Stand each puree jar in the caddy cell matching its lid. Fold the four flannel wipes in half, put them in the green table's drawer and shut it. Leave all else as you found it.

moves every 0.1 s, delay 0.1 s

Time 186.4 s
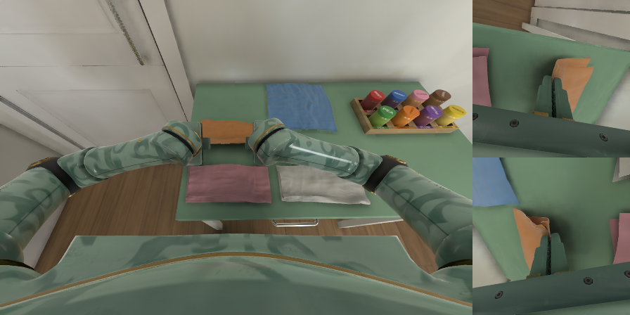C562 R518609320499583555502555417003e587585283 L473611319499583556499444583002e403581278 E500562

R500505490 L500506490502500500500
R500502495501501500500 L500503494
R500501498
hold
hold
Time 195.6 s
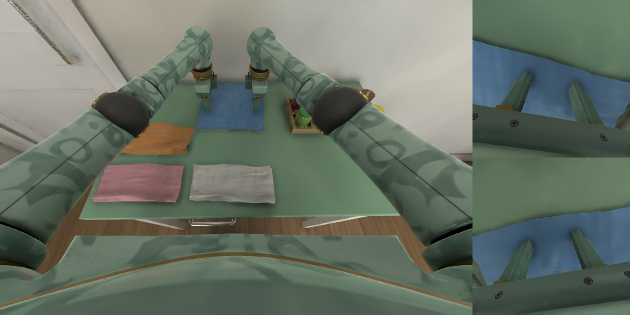C562 R519614369501600500501500400058e551557304 L474616369500600500500500600055e445559303 E500562

R500502500500500500490
R500502500500500500490
hold
L500503500500499500492
hold
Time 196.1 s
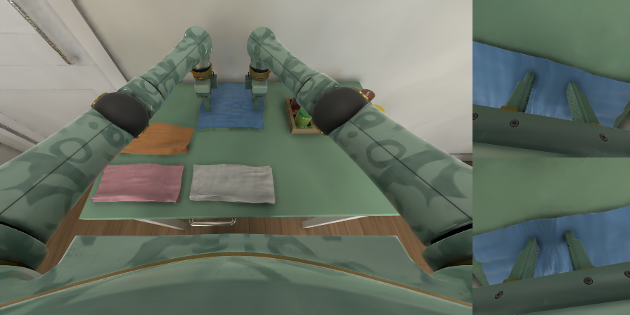C562 R519614369501600500501500400041e551557304 L474616369500600500500500600041e444559303 E500562

L500503500500500500500
hold
R501502500500501500493 L500503499500500500492
hold
hold
R500502500500500500500
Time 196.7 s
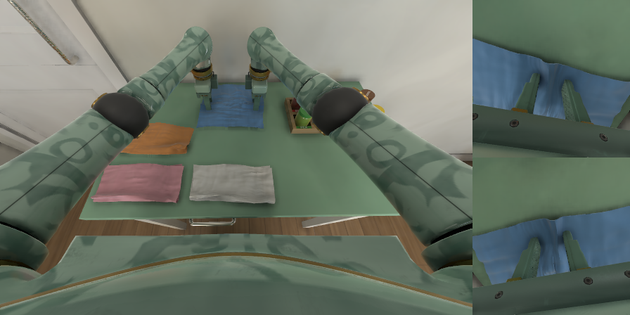C562 R519614369500600500500500400034e551557304 L474616369500600500500500600033e444559303 E500562

R500502500500500500492 L500503500500500500493
hold
hold
hold
R501502500500500500492 L500503500500500500492
hold
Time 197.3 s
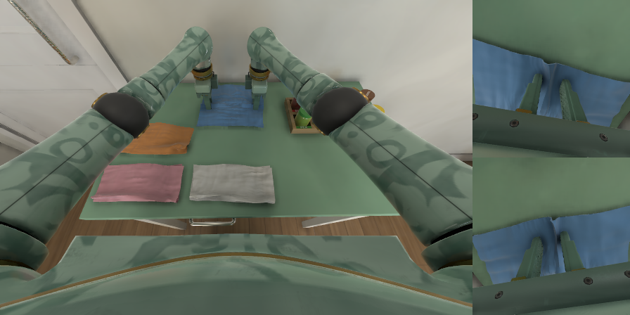C562 R519614369500600500500500400027e551557304 L474616369500600500500500600027e444559303 E500562

hold
hold
R501502500500500500493 L499503500500499500492
hold
hold
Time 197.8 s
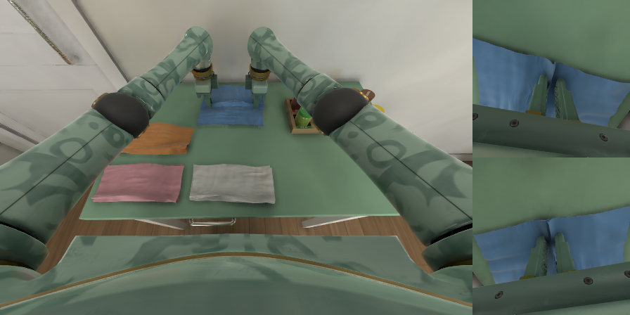C562 R519614369500600501500501400013e551557304 L474616369500600500500500600013e444559303 E500562

hold
R501502500500500500495 L499503500500500500495
hold
R501502500500500500503
hold
R500502500500500499495
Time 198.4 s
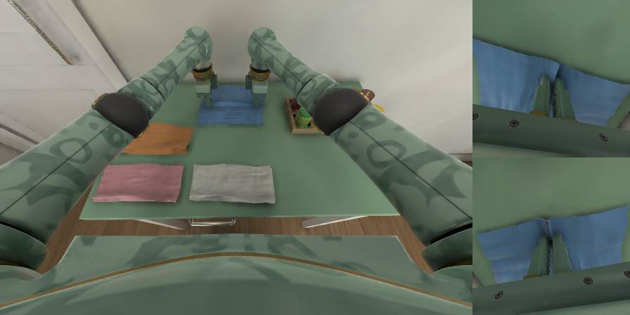C562 R519614369500600501500501400007e552557304 L474616369500600500499500600006e444559303 E500562

hold
hold
hold
hold
hold
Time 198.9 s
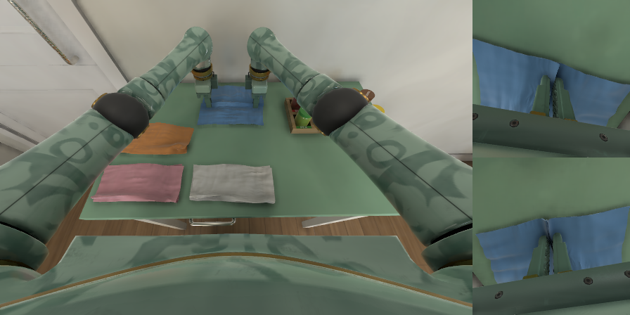C562 R519614369500600501500501400003e551557304 L474616369500600500499500600006e444559303 E500562

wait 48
R501498500 L499499500
R501493500 L499494500
R500486500499500500500 L500487500500500500495
R500480499 L500481499
R500478498 L500479498500501500500
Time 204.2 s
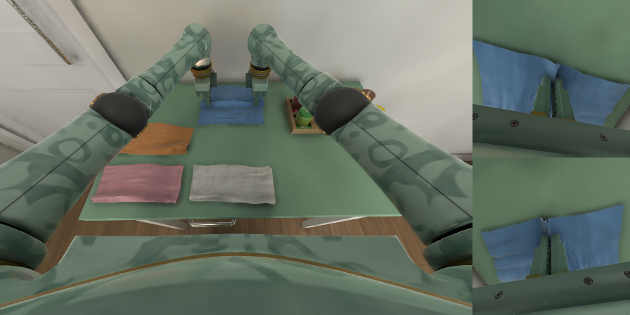C562 R520611369500600500500500400003e552556304 L474613369500600500499500600005e443559303 E500562

R501479497 L500480497
R500480495501500501500 L499480495501500500500
R499481492502500501500 L499480493503500500500
R500483491503500500500 L500482492504500500500
R500489494 L500489494
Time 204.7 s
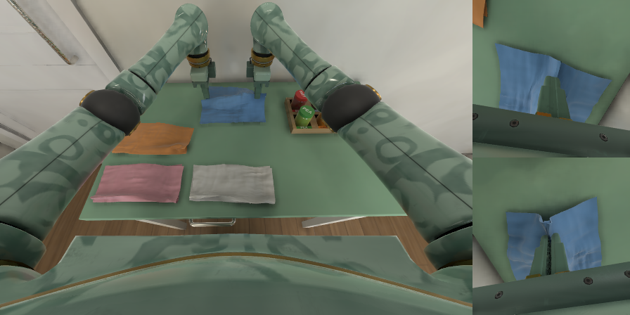C562 R520602368500600501500501400003e557556304 L474604367500600501500499600000e439558303 E500562

R500497498501501500500
hold
R500500500500500500500
hold
hold
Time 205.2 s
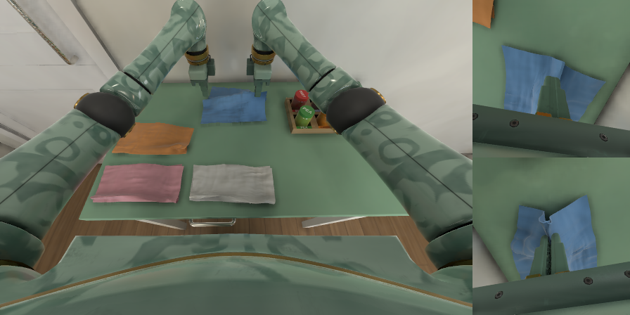C562 R520598366500600504500504400003e559557304 L474600366500600504500496600000e437559303 E500562

L502501501499501500512
L504503503499502500523
L506504505499502500500
L506504505499502500512
L506503505499502500500
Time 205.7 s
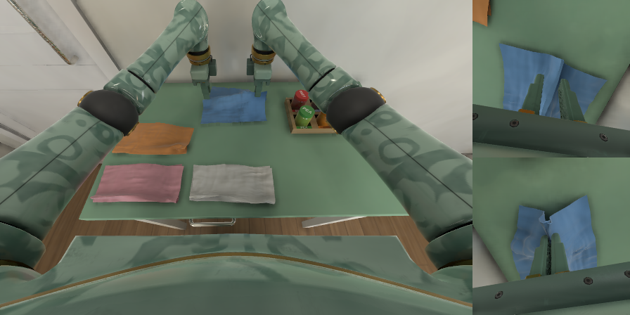C562 R520598366500600504500504400003e559557304 L475602367500600503502497600023e440558303 E500562

L506503504499502500507
L505506504499502500500
L504509503
L502513502
L502516500500500500500
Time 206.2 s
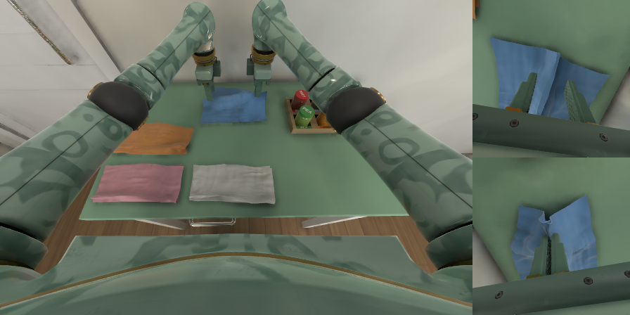C562 R519598366500600504500504400003e559557304 L478605369500600500505500600042e446555304 E500562

L501517500
L501517500
L501513500
L500509500
L500507500
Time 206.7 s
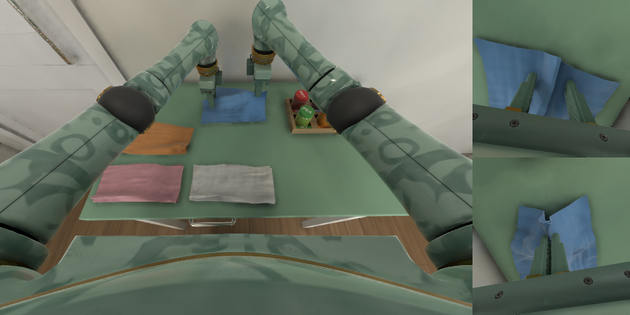C562 R519598366500600504500504400003e559557304 L479613370500600500505500600042e449556303 E500562

L500506500
L500504499
hold
hold
hold
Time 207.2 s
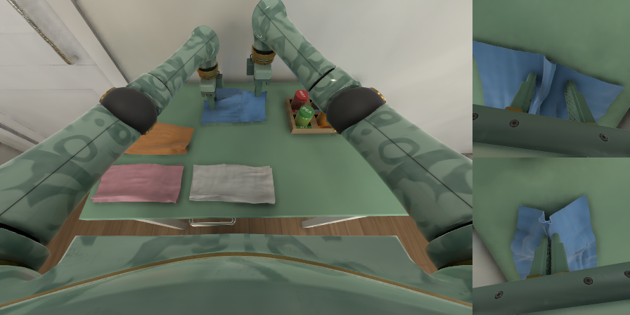C562 R520598366500600504500504400003e559557304 L479616370500600500505500600042e450557303 E500562

L500501499500500500490
L500501499500500500490
hold
L500501500500500500503
L500501500500500500494
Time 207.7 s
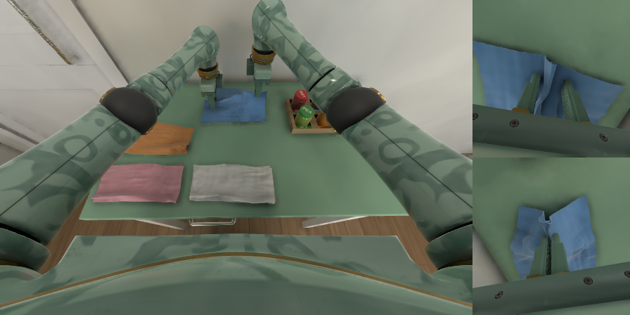C562 R519598366500600504500504400003e559557304 L479616370500600500506500600032e450557303 E500562

L500501500500500500490
L500501499500500500497
L500501499500500500503
hold
L499501500500500500490
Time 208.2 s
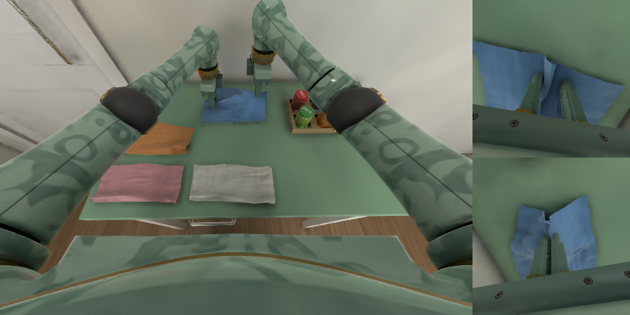C562 R519598366500600504500504400003e559557304 L479616370500600500506500600027e450556303 E500562

L499501500500500500490
hold
L500501499500500500503
L500501499500500500495
hold
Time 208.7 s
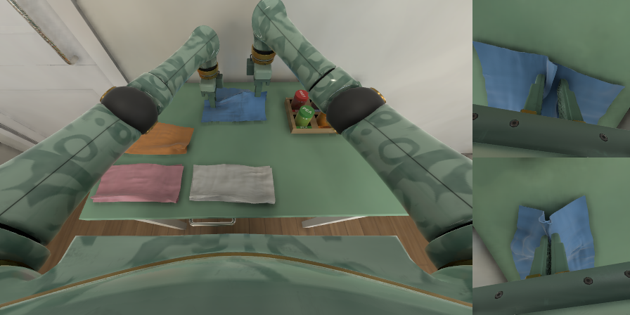C562 R519598366500600504500504400003e559557304 L479616370500600500506500600019e450556303 E500562

hold
hold
L500501499500500500493
L500501499500500500493
L500501499500500499503
L500501499500500499495
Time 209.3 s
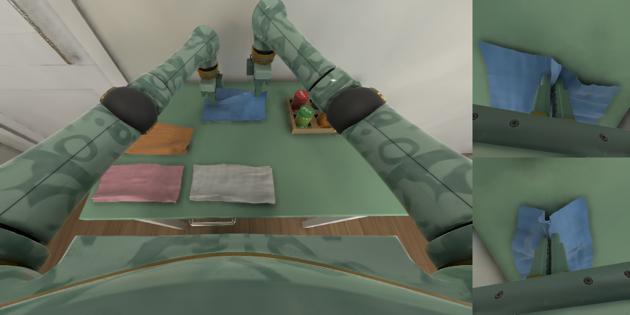C562 R520598366500600504500504400003e559557304 L479615370499600500506500600005e450556303 E500562

hold
hold
hold
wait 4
L500497499500499501500
R500498499 L499493498
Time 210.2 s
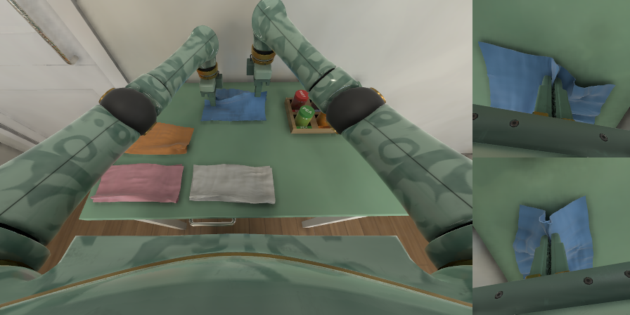C562 R519598366500600504500504400003e559557304 L479615370500600500506499600002e449557303 E500562

R500497499501500500500 L499487498501499500500
R500497499 L498484497502499500500
R500498498501501500500 L498482497502498500500
R500497498501501500500 L498481496502498500500
R500496498 L498481496502498500500
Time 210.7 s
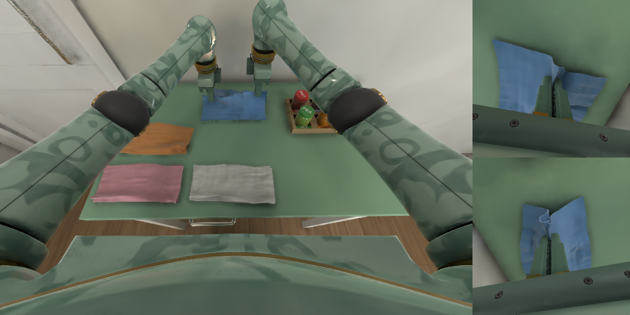C562 R519597366500600505499505400003e560557304 L478608369500600503503497600002e445558303 E500562

R501495497502500500500 L498482495502499500500
R501493496 L498483493502499500500
R500493495502500500500 L499483492503499500500
R499491494503500500500 L499484492503499500500
R500490493504500500500 L499484491503500500500
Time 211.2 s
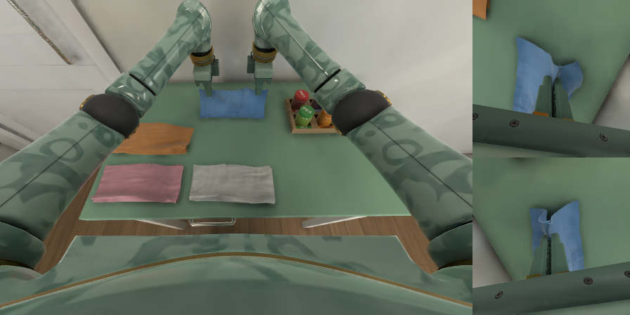C562 R519595364500600508499508400003e562558304 L477599366500600508501492600002e439560303 E500562

R500489493504500500500 L500484490504500500500
R500489492504500500500 L500485489504500500500
R500488491504500499500 L499486489503500500500
R500488491503500500500 L499486489503500500500
R500487491503500500500 L499485489504500500500
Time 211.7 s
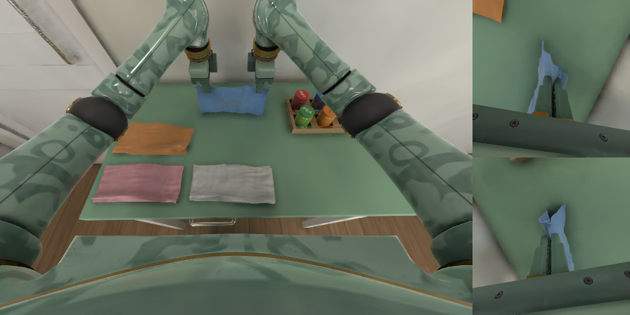C562 R520589360500599516499516401003e568559303 L477592361500599515501485599002e432561302 E500562

R500488491503500500500 L500486488504500500500
R500490493503500500500 L499489490
R500493495502500500500 L500492493502500500500
R500496497 L500495497
hold
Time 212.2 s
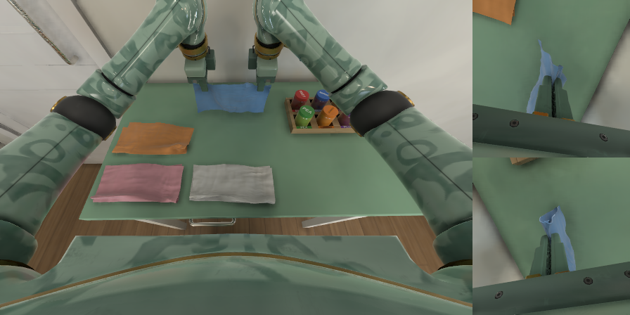C562 R520584357500598520499520402003e572558303 L477586357500598521501479598002e426560301 E500562

hold
R500499500
R500499500501500500500
hold
hold
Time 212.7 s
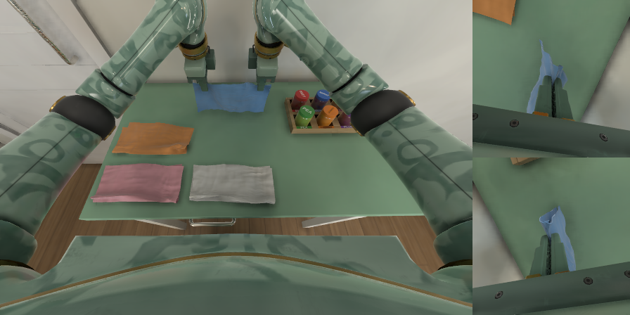C562 R520584357500598521499521402003e572558303 L477586357500598520501480598002e426559301 E500562

hold
hold
hold
hold
hold
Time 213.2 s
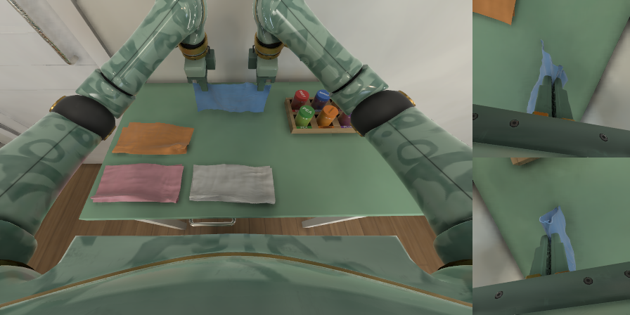C562 R520584357500598521499521402003e572558303 L477586357500598520501480598002e426559301 E500562

hold
hold
hold
hold
hold
R500501496501500500500 L500501496501500500500
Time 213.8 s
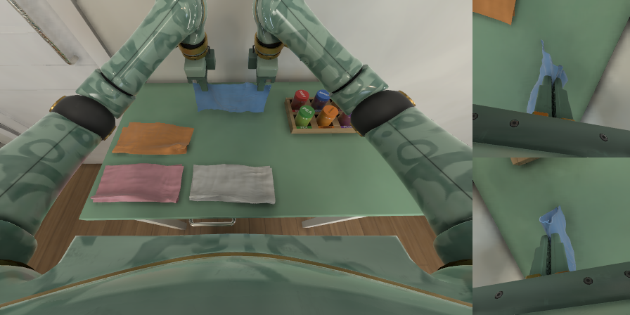C562 R520584357500598521499521402003e572558303 L477586357500598520501480598002e426559301 E500562

R500503492502500500500 L500503492502500500500
R499506487504500500500 L499505488504500500500
R499507484505499500500 L499506485504499500500
R500508483505499500500 L499508484505499500500
R500509483504499500500e509515492 L500509484505500500500
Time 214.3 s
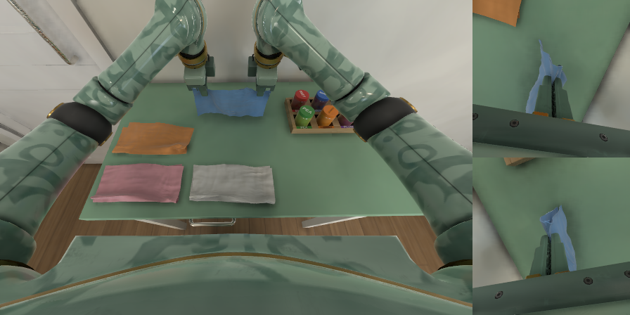C562 R519586352500597526499526403003e576561302 L476588352500597525500475597002e423562299 E500562

R500511484505499500500 L500510484505500500500
R500511485505500500500 L499511485505500500500
R500512485505500499500 L500511486505500500500
R500512486506500499500 L500513486505500500500
R500513486506500500500 L500513486506500500500
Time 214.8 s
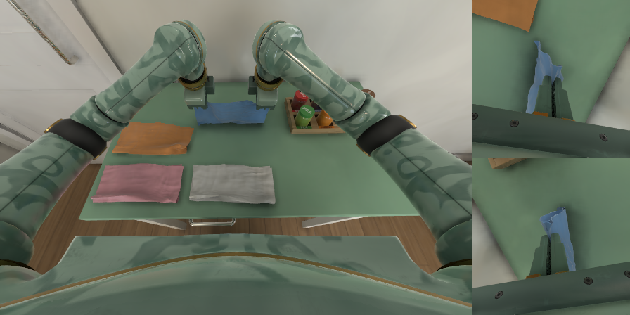C562 R519592344500594534500534406003e580568297 L476593345500594534500466594002e417569294 E500562

R501513487506500500500 L500513487506500500500
R501513486505500500500 L501513486506500500500
R500513486505500500500 L501513486505500500500
R500513486505500500500 L500513486505500500500
R500512485505500500500 L500512485505500500500
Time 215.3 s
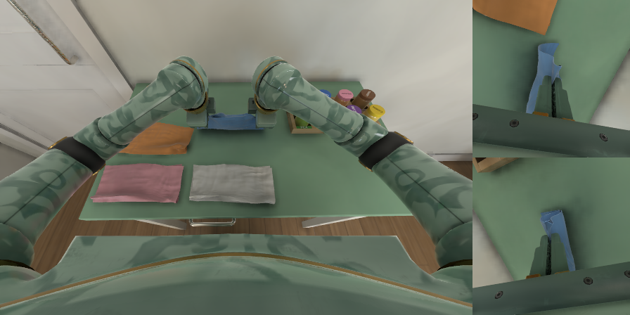C562 R520599337500590544500544410003e584576292 L477600338500590544500456590002e414577288 E500562

R500511484505500500500 L500511484505500500500e497514486
R501510484504500500500 L501510484504500500500
R501510483504500500500e503512488 L501510483503500500500
R500509483503500500500e503512488 L501510483503500500500
R500509483503500499500 L500510483504500500500
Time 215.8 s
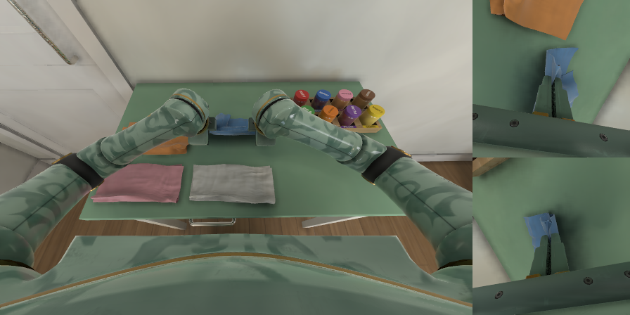C562 R520605329499586551500551414003e587582286 L477606330500586550500450586002e412583282 E500562

R501509483504500499500 L500509483504500500500
R501510483504500500500 L500509483503500500500
R500509484503500500500 L500509484503500501500
R500507486502500500500 L500507487503500501500
R500505490502500500500 L501505490502500500500
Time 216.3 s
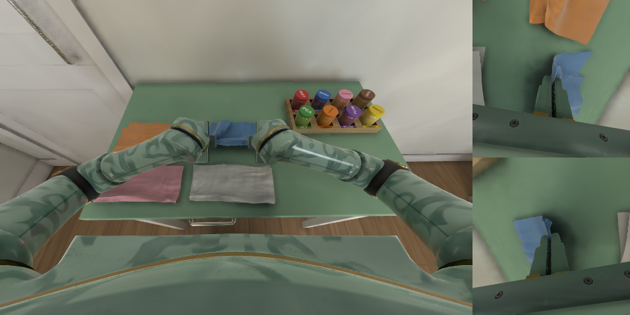C562 R520610321500583556500556417003e589587280 L477611321500583556500444583002e409587276 E500562

R500503494 L501503495
hold
L500500499
hold
hold
